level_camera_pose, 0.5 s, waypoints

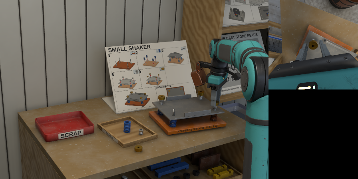R 359 654 1575, 0 100 0, -49 0 -87, 41. Camera 762, 1 36 93, 100 -3 0
R590664644500600500451500413041

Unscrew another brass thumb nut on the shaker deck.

R590664644500600500401500516041
